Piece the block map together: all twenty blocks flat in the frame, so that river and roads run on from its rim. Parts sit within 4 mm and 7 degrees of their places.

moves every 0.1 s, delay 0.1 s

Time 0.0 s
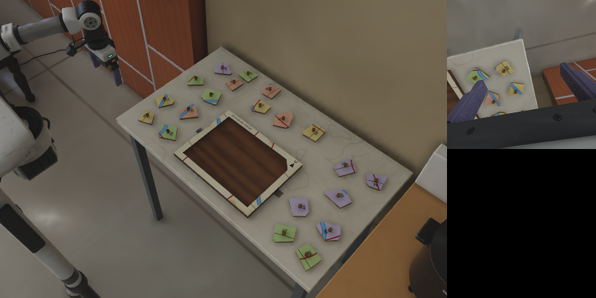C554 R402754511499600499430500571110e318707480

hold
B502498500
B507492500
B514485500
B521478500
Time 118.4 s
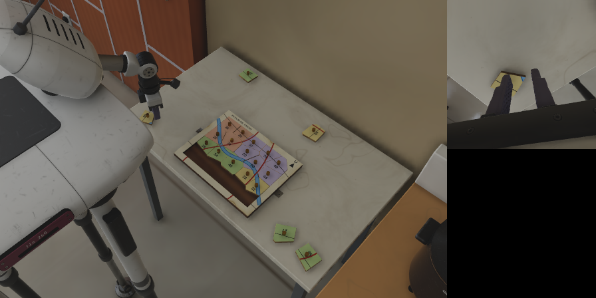C554 R432794505501600500526500403030e362699462

R480509512500509501500
R491509506500505501500
R497508502
R500505501
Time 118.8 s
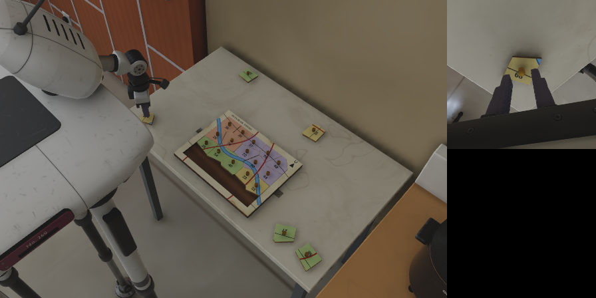C554 R427798508500600499517499401030e361701461

R500502500
hold
hold
R500506500
R500512500
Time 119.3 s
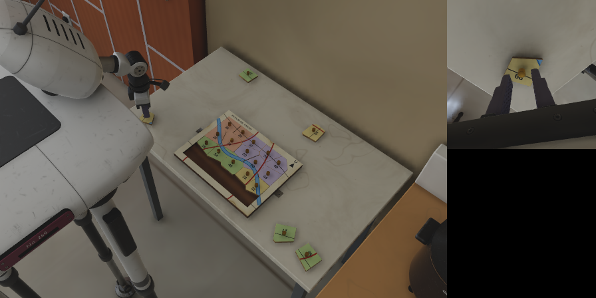C554 R427799508500600499517499401030e361702461

R500512500
R500509500500500500470
R500505500
R500502500
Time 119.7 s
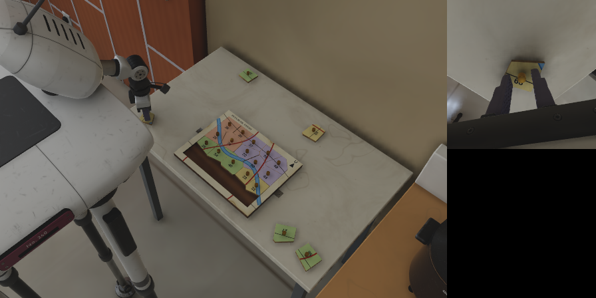C554 R427804508500600499517499401030e361704462

hold
hold
hold
R500498500
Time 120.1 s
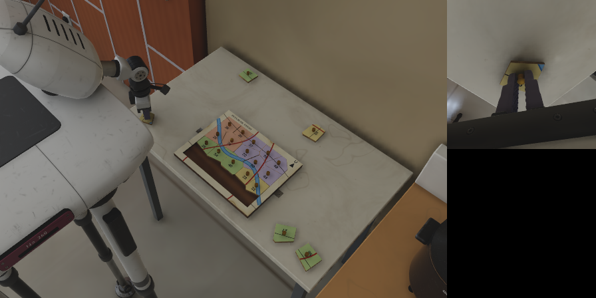C554 R427804508500600499517499401010e361704462

R500492500
R502484499
R507478493500497500500
R515477486500493500500
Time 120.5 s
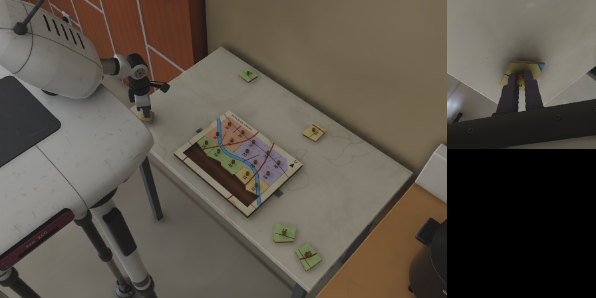C554 R427799508500600499518499402010e361700461

R527484474500489500500
R538492464500486500500
R543497459500484500500
R544499458500483500500e520499523
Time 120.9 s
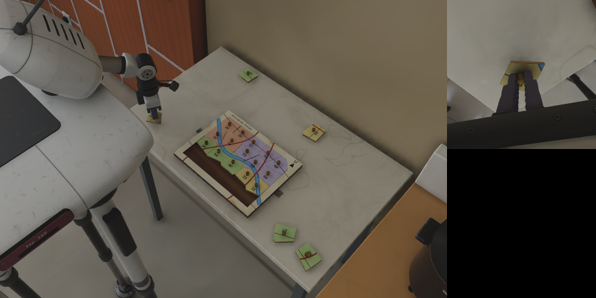C554 R443793493499600500538500407010e367695465

R544500457500483499500
R544501457499483499500
R545501457499483499500
R545500458500482500500
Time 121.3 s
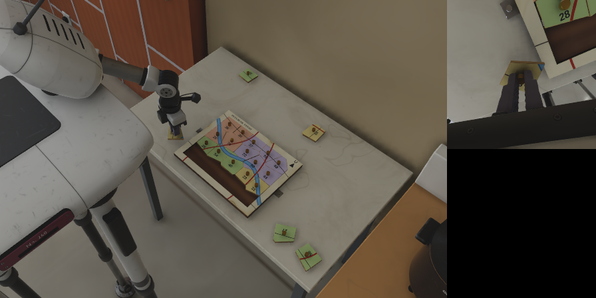C554 R462793474500600500560500420010e380697478

R546500460500482500500
R547500461499483500500
R546500458499483499500
R543500455500483499500
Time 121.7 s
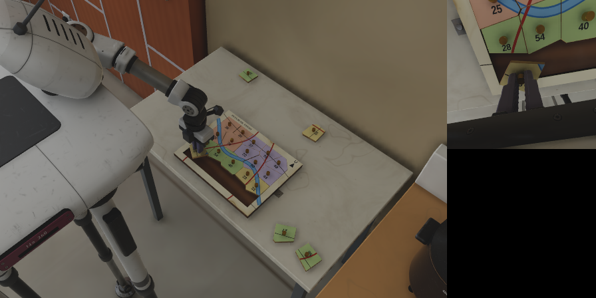C554 R479793459499600500577501436010e407701493

R541500454500483500500
R542499456500482500500
R543500457500483500500
R541500459500484500500
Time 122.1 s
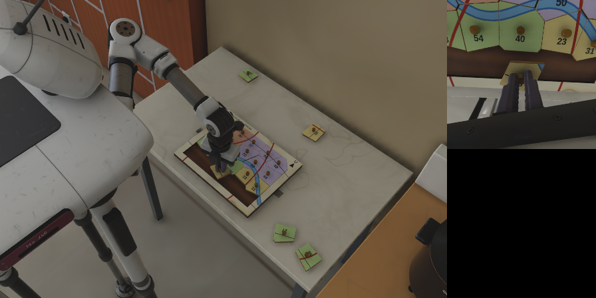C554 R500793437499600501592502460010e440706497

R534502465499486499500
R526505474499489499500
R517508484500493500500
R510510491500496500500
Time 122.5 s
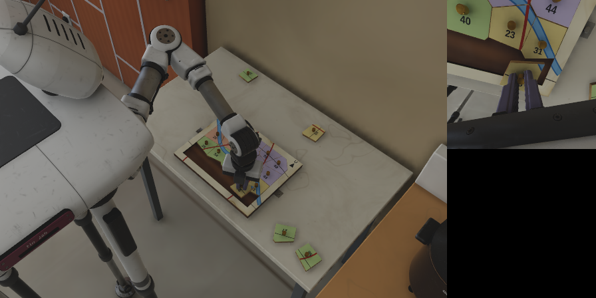C554 R511794425499600500597501475010e460710493

R505510496
R501508498
R500504500
hold
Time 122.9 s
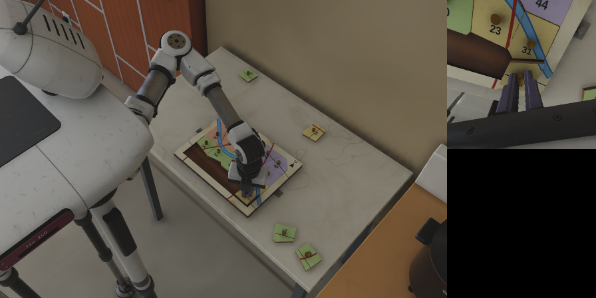C554 R513798424499600500597501477010e463712492

hold
R500500500
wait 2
R500501500500499500500
R500502500
R501503500
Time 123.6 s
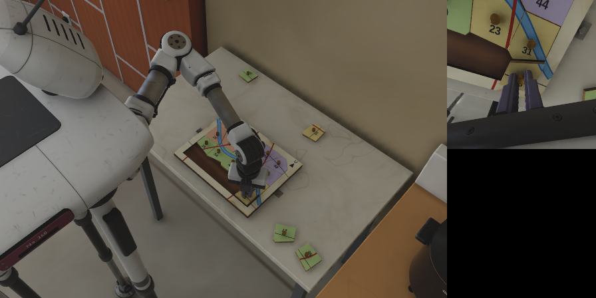C554 R513799424499600500598501478010e463712492

R501504500
R500505500
R500504499
R500503499
